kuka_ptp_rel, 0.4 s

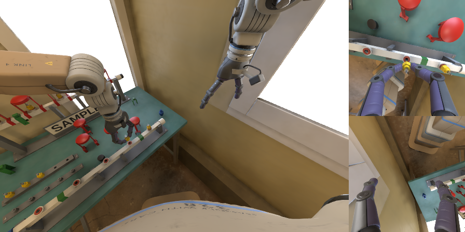R joints 141 22 -126 102 -67 42 62, 385 -223 311, 0 0 -100, -22 98 0, 126, tips 0 -74 146, 0 74 147. L joints 107 15 -112 98 -71 13 -46, 390 156 139, 0 0 -100, 79 -61 0, 14, tips 0 15 146, 0 -16 146. Torso joints 540. Base. Camera 97 -12 586, 65 -10 -75, -15 -99 0

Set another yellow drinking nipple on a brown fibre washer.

L: PTP_REL {A1 -1.10, A2 0.01, A3 -0.52, A4 -0.24, A5 0.62, A6 -1.07, A7 -0.23}
L: GRIP(0.4)
